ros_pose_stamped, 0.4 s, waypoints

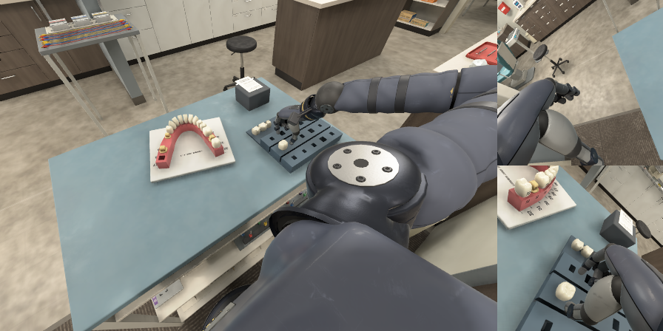R 311 -526 93, 0 0 -100, 97 -24 0, 31, tips 15 15 124, 15 79 126, 6 43 74, -10 40 66, -21 39 59. L 460 240 310, 0 0 -100, -100 0 0, 96, tips 15 12 123, 21 -106 124, 4 -106 125, -13 -107 122, -28 -104 102. Base. Head -52 52. Camera 97 -59 568, 38 -48 -79, -78 -62 0
right_pose: {position: {x: 0.3109, y: -0.5261, z: 0.0931}, orientation: {x: -0.789, y: -0.615, z: -0.001, w: 0.000}}
right_gripper: {position: 0.0310}
right_thumb: {thumb_x: 0.0147, thumb_y: 0.0148, thumb_z: 0.1242}
right_index: {index_x: 0.0152, index_y: 0.0785, index_z: 0.1255}
right_middle: {middle_x: 0.0061, middle_y: 0.0432, middle_z: 0.0743}
right_ring: {ring_x: -0.0097, ring_y: 0.0400, ring_z: 0.0661}
right_little: {little_x: -0.0209, little_y: 0.0389, little_z: 0.0594}
left_pose: {position: {x: 0.4602, y: 0.2396, z: 0.3105}, orientation: {x: 0.707, y: -0.707, z: 0.000, w: 0.000}}
left_gripper: {position: 0.0960}
left_thumb: {thumb_x: 0.0151, thumb_y: 0.0120, thumb_z: 0.1231}
left_index: {index_x: 0.0211, index_y: -0.1057, index_z: 0.1242}
left_middle: {middle_x: 0.0040, middle_y: -0.1062, middle_z: 0.1253}
left_ring: {ring_x: -0.0125, ring_y: -0.1069, ring_z: 0.1215}
left_little: {little_x: -0.0281, little_y: -0.1044, little_z: 0.1022}
base: {forward: 0.0000, left: 0.0000, turn_left: 0.000}
head: {pan: -0.901, tilt: 0.906}

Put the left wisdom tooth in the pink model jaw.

right_pose: {position: {x: 0.3109, y: -0.5258, z: 0.0766}, orientation: {x: -0.789, y: -0.615, z: -0.001, w: 0.000}}
right_gripper: {position: 0.0234}
right_thumb: {thumb_x: 0.0147, thumb_y: 0.0198, thumb_z: 0.1242}
right_index: {index_x: 0.0152, index_y: 0.0735, index_z: 0.1255}
right_middle: {middle_x: 0.0061, middle_y: 0.0432, middle_z: 0.0745}
right_ring: {ring_x: -0.0097, ring_y: 0.0399, ring_z: 0.0661}
right_little: {little_x: -0.0206, little_y: 0.0389, little_z: 0.0594}
left_pose: {position: {x: 0.4601, y: 0.2397, z: 0.3105}, orientation: {x: 0.707, y: -0.707, z: 0.000, w: 0.000}}
base: {forward: 0.0001, left: 0.0000, turn_left: 0.000}
